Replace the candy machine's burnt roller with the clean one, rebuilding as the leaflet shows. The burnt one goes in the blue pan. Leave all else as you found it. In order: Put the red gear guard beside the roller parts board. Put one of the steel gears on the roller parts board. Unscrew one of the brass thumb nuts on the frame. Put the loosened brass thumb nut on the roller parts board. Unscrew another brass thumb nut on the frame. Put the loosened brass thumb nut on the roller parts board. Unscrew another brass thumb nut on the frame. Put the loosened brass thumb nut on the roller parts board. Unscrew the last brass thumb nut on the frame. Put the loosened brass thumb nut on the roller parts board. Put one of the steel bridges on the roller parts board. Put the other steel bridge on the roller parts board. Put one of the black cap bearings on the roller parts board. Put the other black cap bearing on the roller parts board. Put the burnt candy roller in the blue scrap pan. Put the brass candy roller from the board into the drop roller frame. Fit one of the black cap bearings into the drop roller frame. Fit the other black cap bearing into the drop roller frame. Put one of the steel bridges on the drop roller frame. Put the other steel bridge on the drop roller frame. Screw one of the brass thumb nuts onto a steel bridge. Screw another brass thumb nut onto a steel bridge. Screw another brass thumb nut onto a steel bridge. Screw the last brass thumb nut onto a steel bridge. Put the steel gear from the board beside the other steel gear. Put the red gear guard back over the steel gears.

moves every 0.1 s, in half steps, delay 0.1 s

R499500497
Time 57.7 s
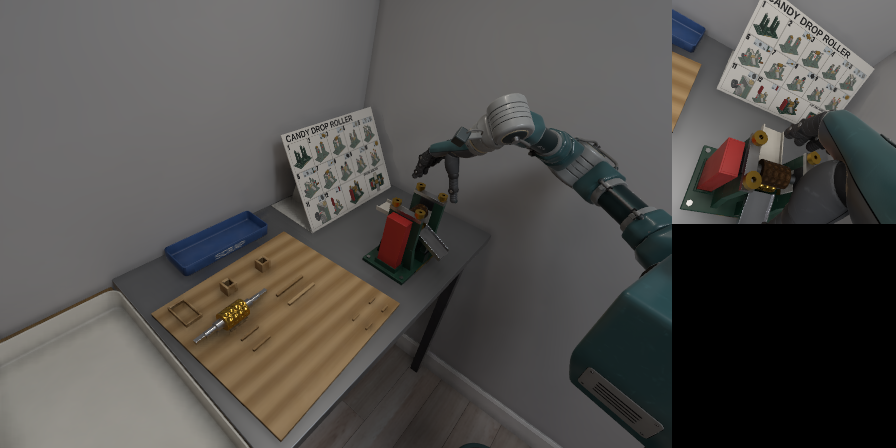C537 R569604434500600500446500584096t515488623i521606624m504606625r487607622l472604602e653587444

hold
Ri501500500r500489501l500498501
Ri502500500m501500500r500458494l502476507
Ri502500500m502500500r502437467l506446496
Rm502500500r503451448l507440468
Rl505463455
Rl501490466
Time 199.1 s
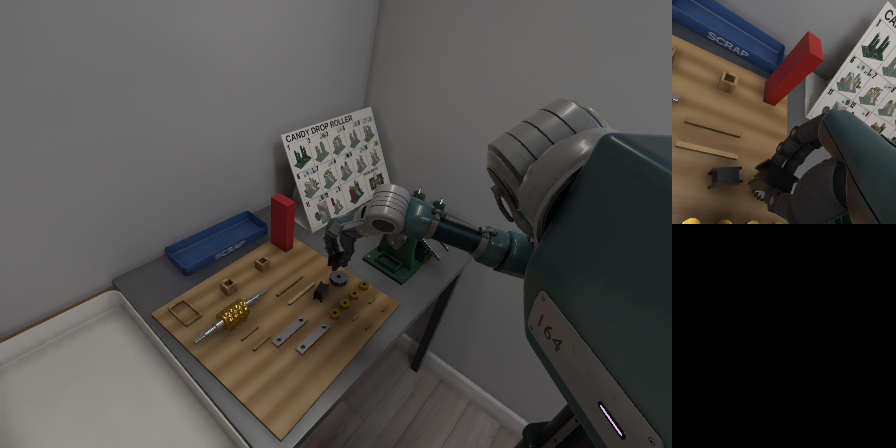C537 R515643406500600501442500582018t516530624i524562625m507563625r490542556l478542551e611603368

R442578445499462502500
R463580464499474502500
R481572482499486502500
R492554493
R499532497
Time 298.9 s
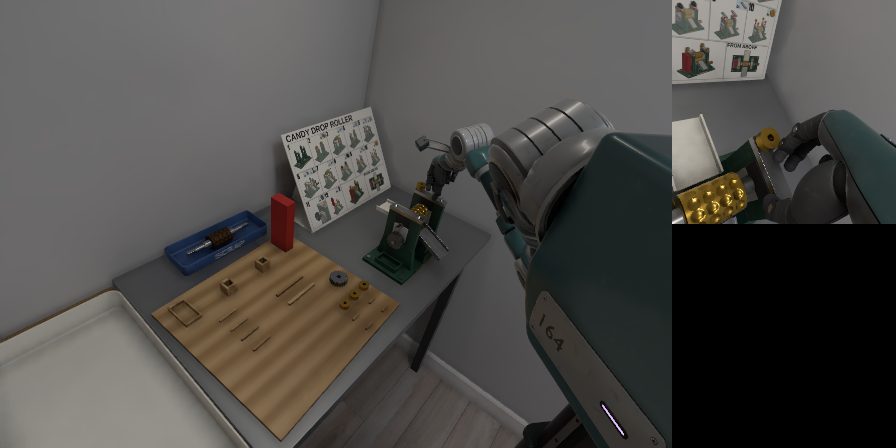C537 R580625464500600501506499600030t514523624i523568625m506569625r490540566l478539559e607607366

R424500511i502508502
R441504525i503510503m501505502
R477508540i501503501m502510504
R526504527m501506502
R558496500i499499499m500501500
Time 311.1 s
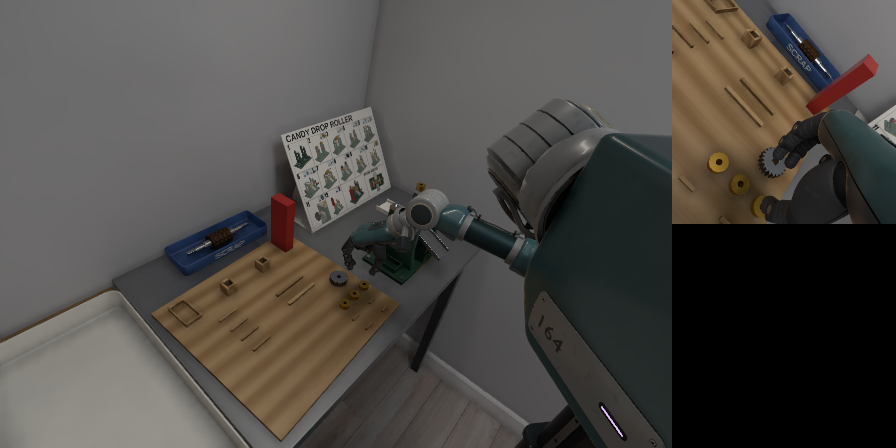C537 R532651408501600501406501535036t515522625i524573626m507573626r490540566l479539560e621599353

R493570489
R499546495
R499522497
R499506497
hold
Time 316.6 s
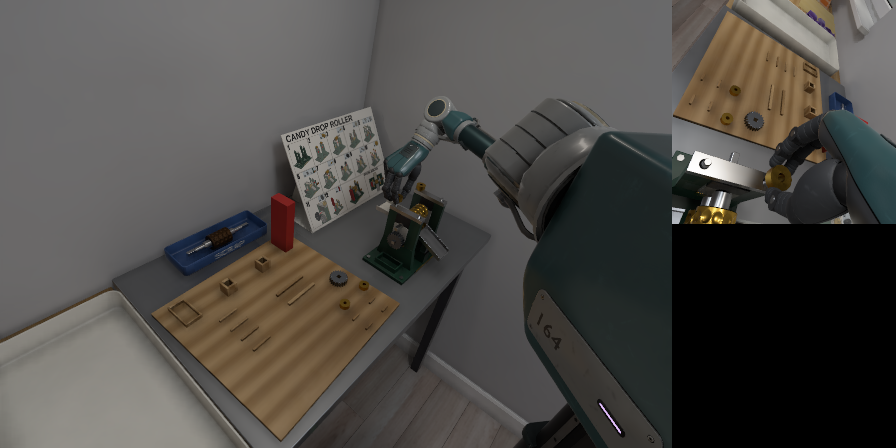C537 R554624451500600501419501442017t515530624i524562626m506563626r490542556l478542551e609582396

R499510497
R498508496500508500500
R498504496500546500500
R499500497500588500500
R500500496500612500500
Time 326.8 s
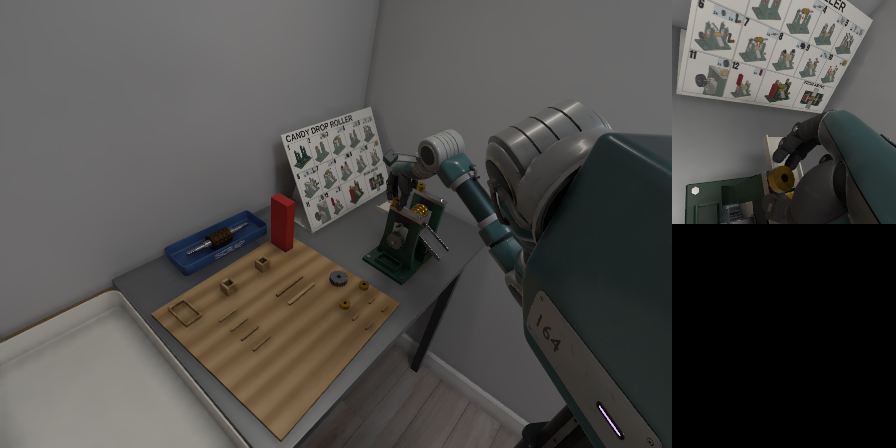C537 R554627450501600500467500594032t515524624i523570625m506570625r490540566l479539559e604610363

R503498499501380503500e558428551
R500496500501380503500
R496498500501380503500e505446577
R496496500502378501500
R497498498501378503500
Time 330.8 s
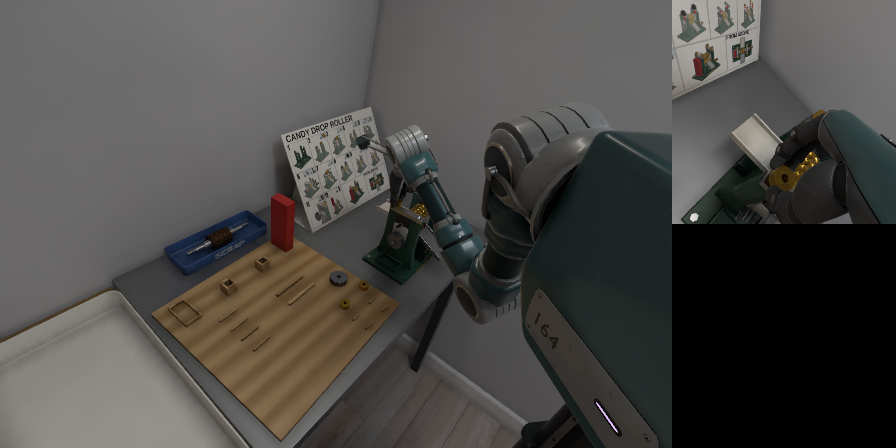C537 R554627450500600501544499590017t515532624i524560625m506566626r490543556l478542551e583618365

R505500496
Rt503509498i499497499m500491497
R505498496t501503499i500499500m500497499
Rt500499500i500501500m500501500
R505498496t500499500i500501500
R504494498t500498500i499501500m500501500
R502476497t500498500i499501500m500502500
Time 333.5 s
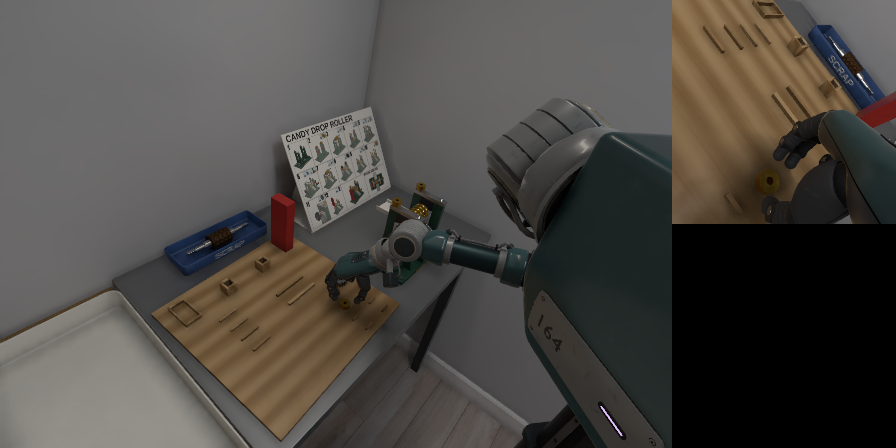C537 R525665399501600501403500526036t515521624i524572625m506572625r490541566l479539559e619600356

hold
hold
hold
R497500501
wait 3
R499510495t500502500i500498500m500497500
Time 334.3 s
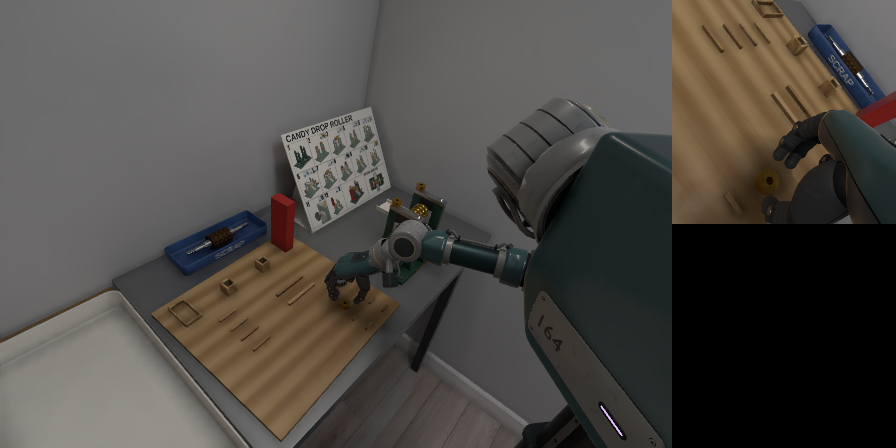C537 R525665399501600501403500526036t515521624i524572625m506572625r490541566l479539559e619600357

R497522493t500504500i500495500m500495500
R499528495t500504500m500495500
R499522497t500504500i500495500m500495500
R499514497t500504500i500495500m500495500
Ri500495500m500495500
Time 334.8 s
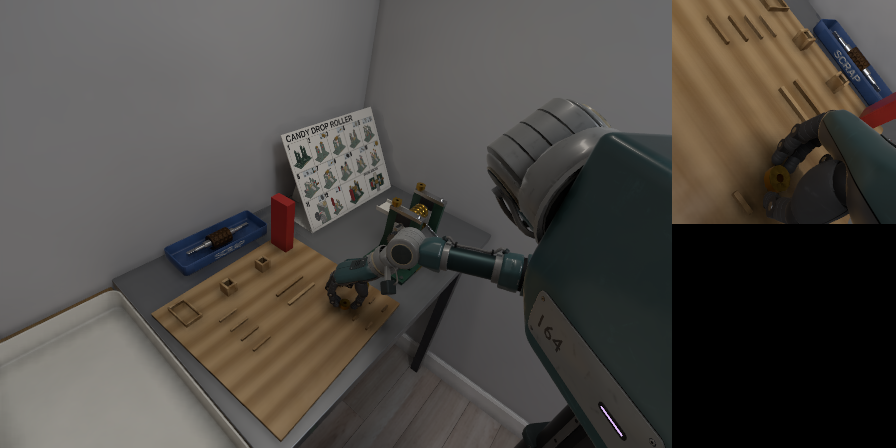C537 R525669399501600501403500526025t515526624i524566625m506566625r490541566l479539559e618601356

Rt500504500i500495500m500495500
Rt500499500i500495500m499500500
Rt500504499i499499499m500498499
Rt501510497i499497498m500496498r500500497l500500498
Rt501511497l501500497
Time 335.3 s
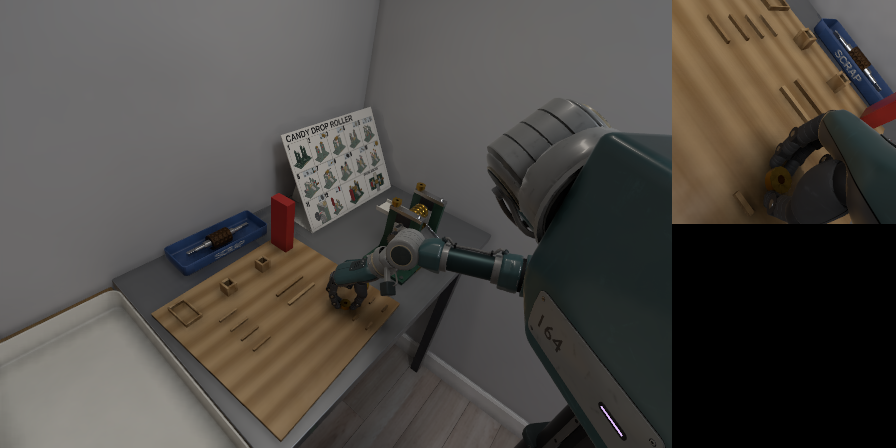C537 R525670399501600501403500526020t515527624i524562625m506562625r490541566l479539559e618601356

R499496497t501508498r500500497
R499476497t501508498i499496499r500500497l501501497
R500454500r500500497
R510426511500496500500r500500497l500500498
R522406522500490500500r500500497l500500498e537450540
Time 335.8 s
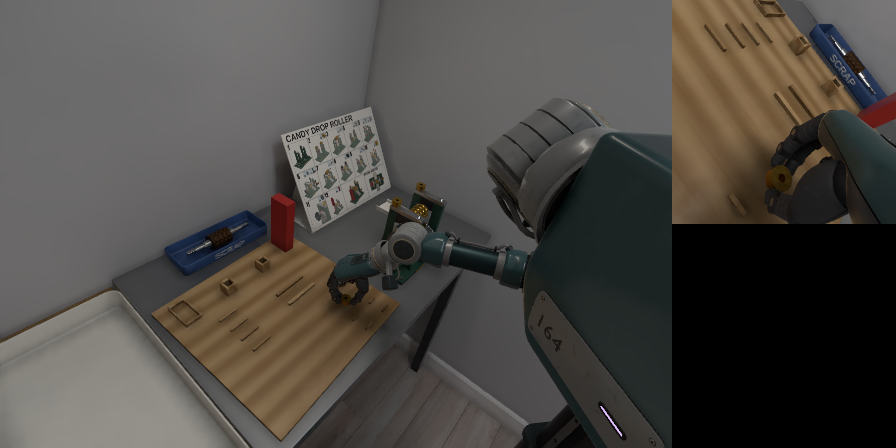C537 R525664399501600501403500526019t515529624i524563625m506562625r490541561l479540555e619600356

R539396540500484500500
R551398551500480500500t500510498i499495499m500495498r500501497l500501498e548410561
R557398557500476500500t501512497i499494498m500494497e534432537
R557398557500476500500e511480504
R557396557500476500500r499501499l500501499e491518492
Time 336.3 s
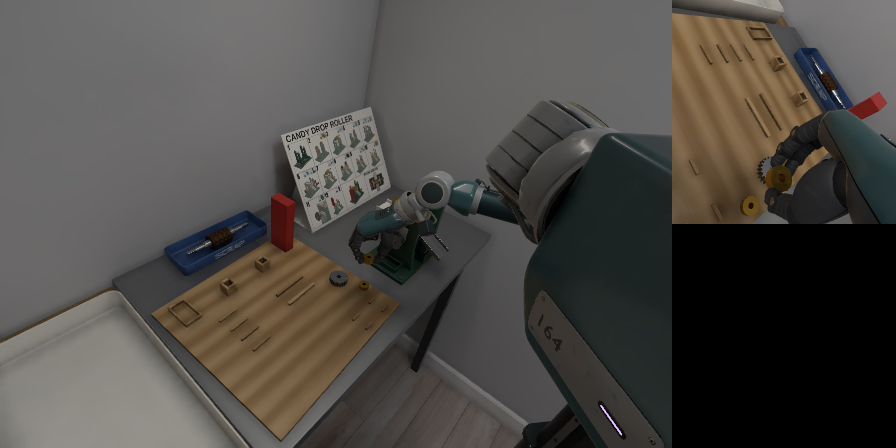C537 R538636412500600501400500508018t515529624i523563625m506562625r490541557l479541552e629583366

R559402561500476500500e476534502
R569420571500474500500r499501499e460544516
R579442582498474499500e449546530
R587470589498474499500e456526543
R590488591498474499500e475490557
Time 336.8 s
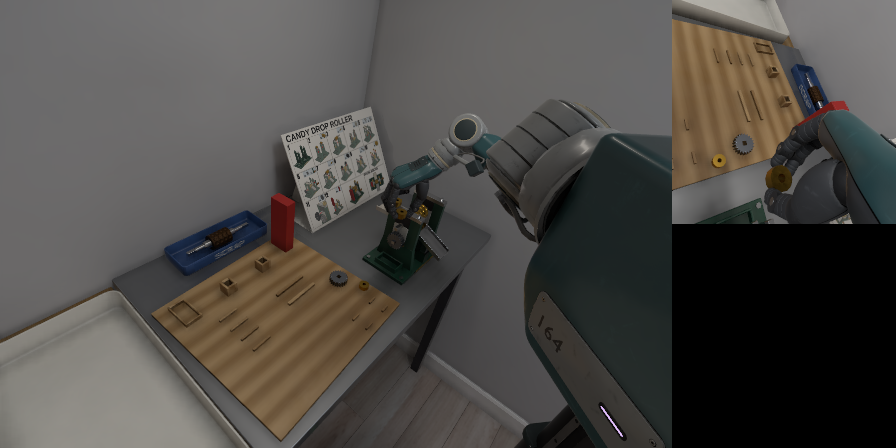C537 R554618428499600501401500489018t515529624i523563625m506562624r490542556l478542551e623590368

R594500593499476497500
R594500593499476497500
R592502592501476498500
R585502588501478498500
R573506573501482498500
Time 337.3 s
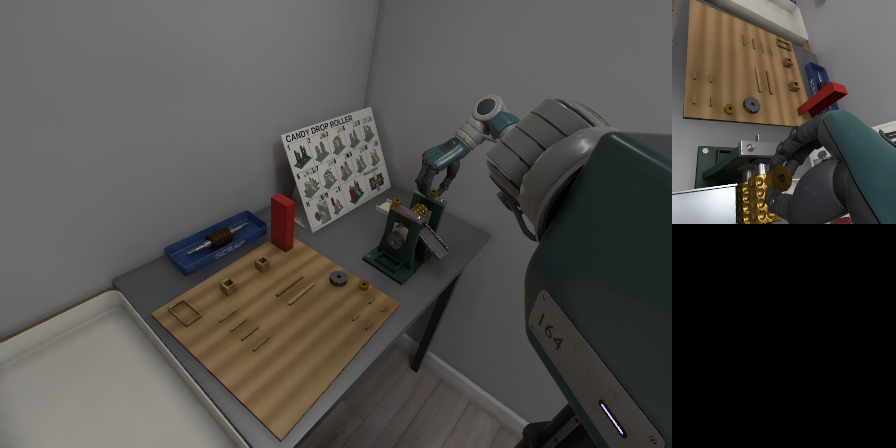C537 R577617451499600500405499468018t515529624i523563625m506562624r489542556l478542551e620583383

R556514554502486497500
R534528529502492497500
R516538512
R504528500499498497500
R499512497
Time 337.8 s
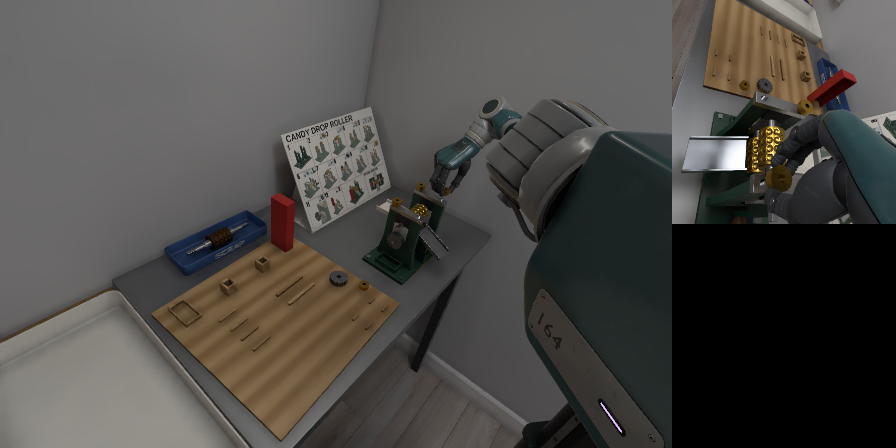C537 R588623462500600501409500460018t515529624i523563625m506562624r489542556l478542551e615576394

hold
hold
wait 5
R498502496
R498506496
R498510496
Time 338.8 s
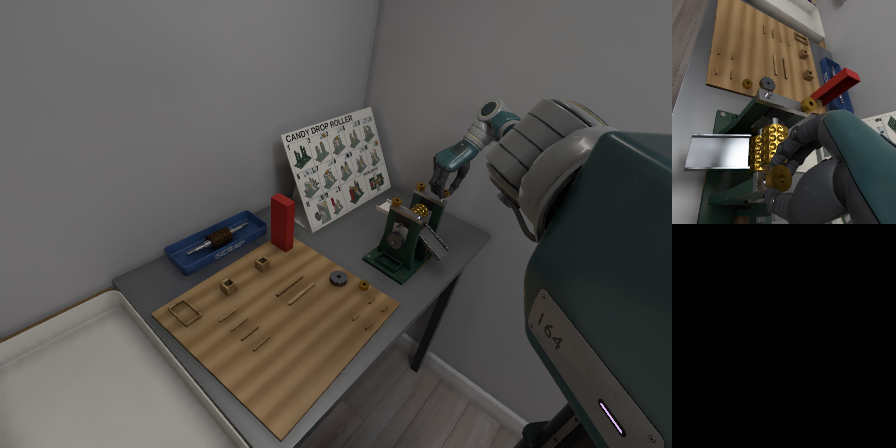C537 R588624462501600500409501459018t515529624i523563625m506562624r489542556l478542551e615576394

R498508496500508500500
R498504496500546500500t500512497r500501500
R498500496500588500500e522558432
R500498496502614501500e518578411
R500498496502618501500
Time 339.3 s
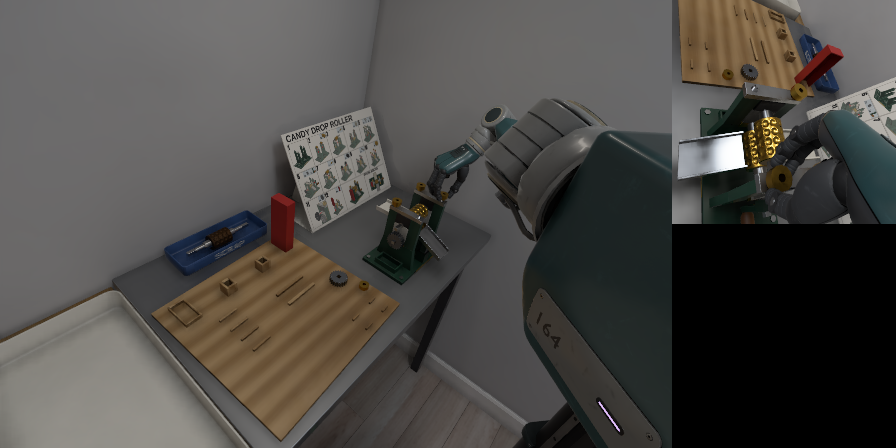C537 R588626462501600500401501487018t514530624i524563625m507562625r490543556l478542551e617582387

R499498497500618500500e505562410
R498498496500620500500
R498498496500620500500t504511497m499493498e483556431
R498498496501618498500
R498500496501618498500e447558471
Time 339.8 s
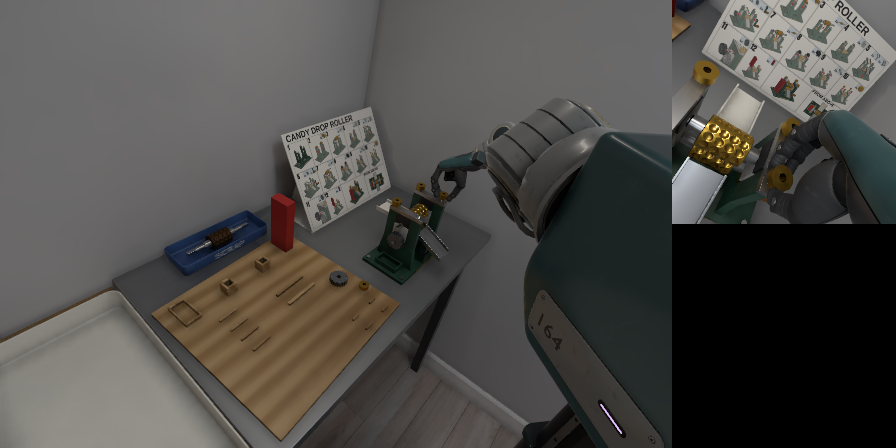C537 R588626462500600500437500578018t513530624i524563625m506563625r490543556l478542551e618598366

R498498496503612499500
R498494496502574501500
R498492496500532500500
R499492497
hold
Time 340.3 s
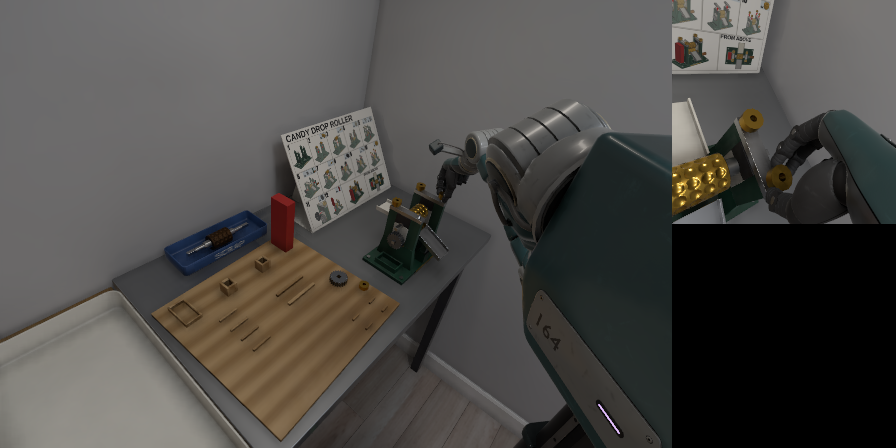C537 R588625461499600501506499600018t515531624i524564625m506563625r490543556l478542551e608608361

hold
R498494496t501505499i500496500m500497499
R497496493t499500500i500499500m500501500
R497496482t500499500i500501500
R500498472t500498500i499502500m500501500
R524500475t500497500i499501499m500500499
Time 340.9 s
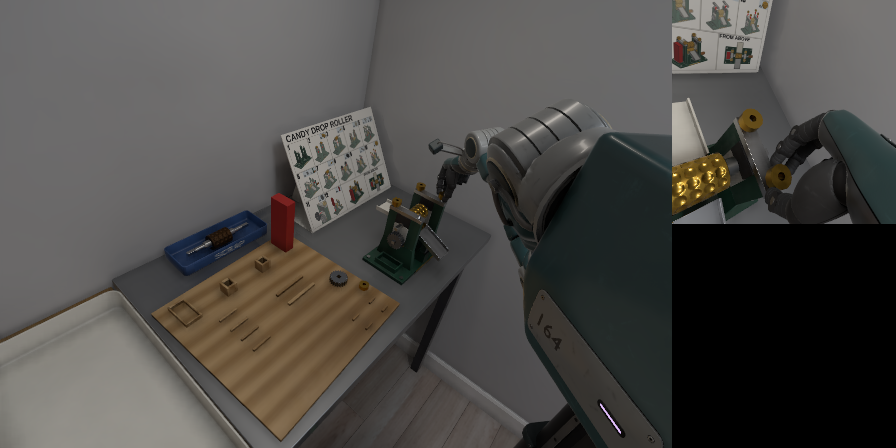C537 R588625461500600501506499600021t515530624i524566626m506566626r490543556l478542551e608608361

R546502478t500497500i499498499m500498498
R543502467t500497500i498495498
R518502455i498491498
R474500469i499492498m500501500
R443502494i500498499
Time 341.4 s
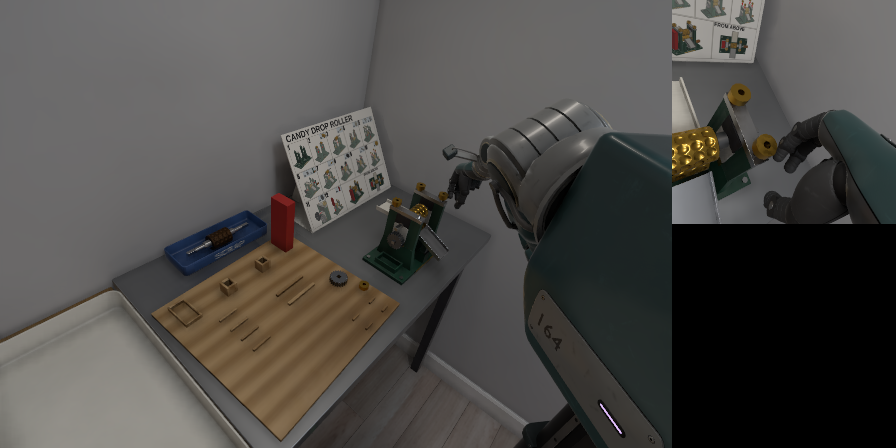C537 R595625454500600501506499600028t515526624i523570625m506567625r490543556l478542551e611608353

R428502508t500499500i500501500m500502500r500498503l501498502
R427502510i502507502
R441504525i502509503m501507502
R474508540m501513504r500500501l500500501
R523506528i500501500m502512504
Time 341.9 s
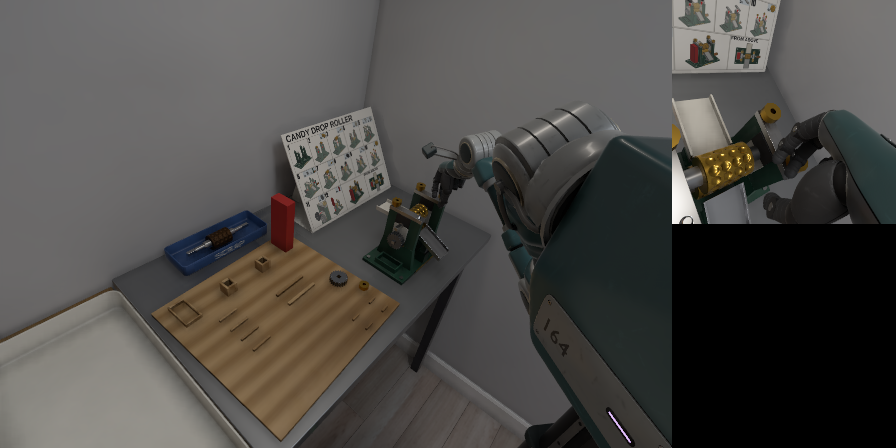C537 R581624455500600502506498600026t515525624i524569625m505562623r490541559l479540553e605610358

R557498502m501502501r500500502l500500503
R574496486t500499501m500498500l500500503
R569498485m499494498r500500502l500500503
R545500471i498495500m499492498r500500502
R514500457i498490499m500498499r500500502
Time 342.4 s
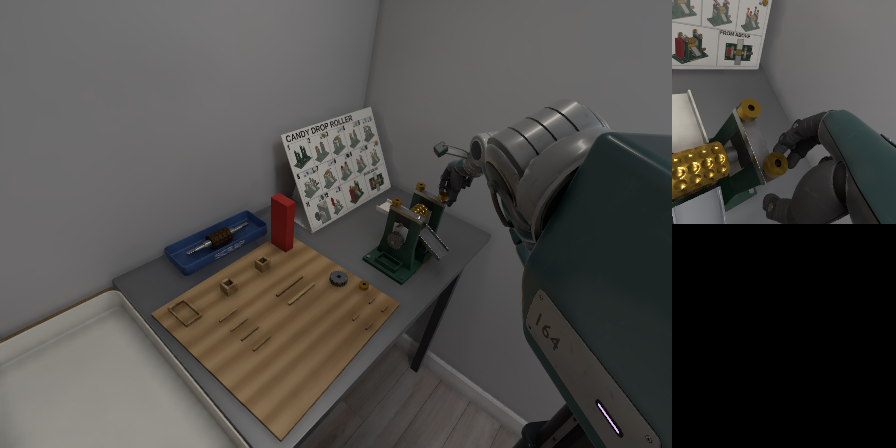C537 R594625458500600501506499600034t515524625i525576626m506571625r490541562l478540557e611607356

R472500469r500500502l501500501
R443500494i500499500r500500502
R426500507i500502500l501500501
R424502511i502508502
R440504527i502510502m501505502r500499501
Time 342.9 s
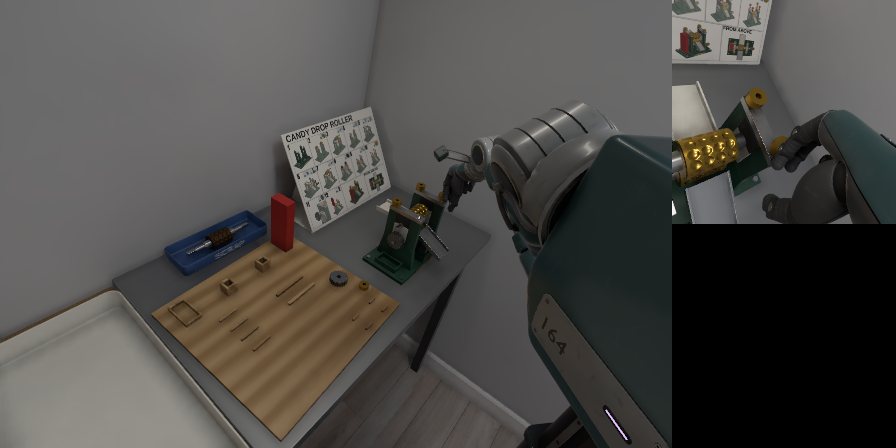C537 R588625453501600501507499600025t515524625i522562624m505566623r490541564l479540558e608609355

R477508540i501503500m501510504
R525506529m501509504
R557498502500500500500i500499500m501501501l500499501
R571496486m500499499r500500501
R568496484m499495498
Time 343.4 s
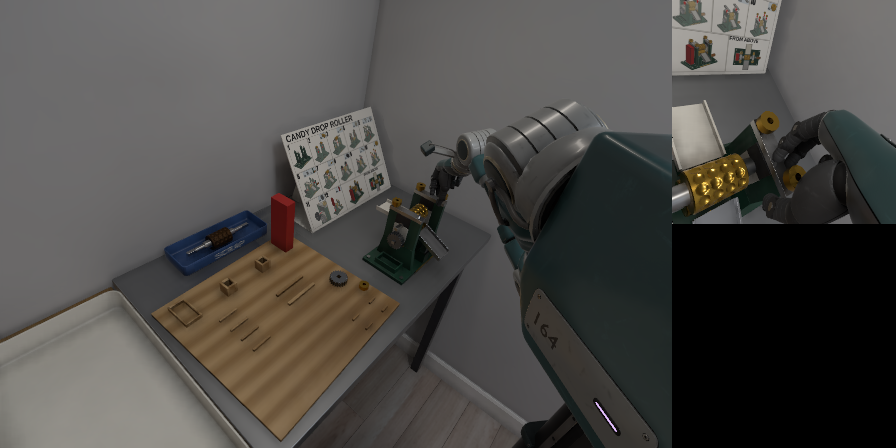C537 R587626459500600501505499600035t515524625i524571625m507577627r490540565l479539559e608608358

R545500471m499493498
R514500457i498491499m500498500
R472500469i499495499
R443500494i499499499m500501500
R426500507i500501500
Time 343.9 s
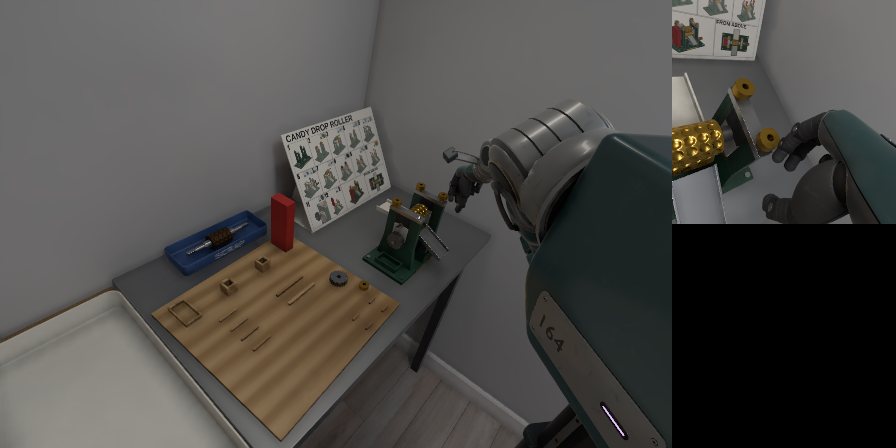C537 R593625452500600501506499600030t515524625i523569625m506569625r490540566l479539559e610608352

R422500510i502508502
R438502526i502510503
R473508542i501504501m501509504
R524506530i501500500m501508503
R557498502i500499500m501501501
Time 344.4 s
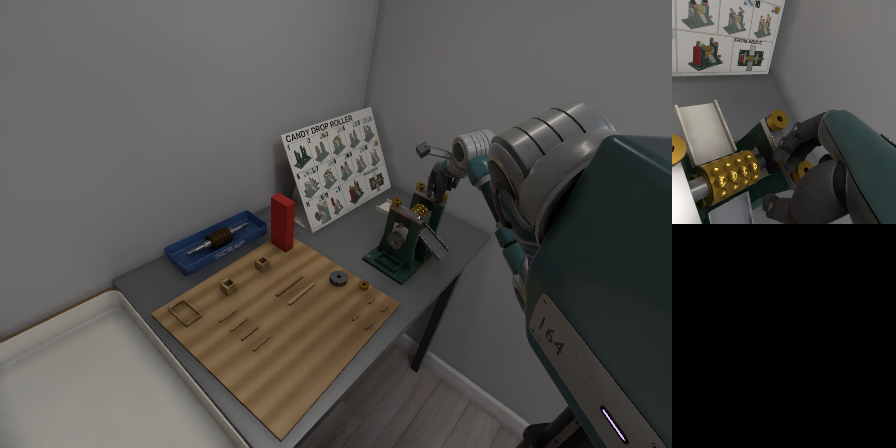C537 R580626457500600501506499600031t515524625i524571626m506569625r490540566l479539559e605610360

R572496485m500499500
R568496484i499499500e521492480
R545500471m499493498
R514500457i498490498m500498499
R472500469i499496499
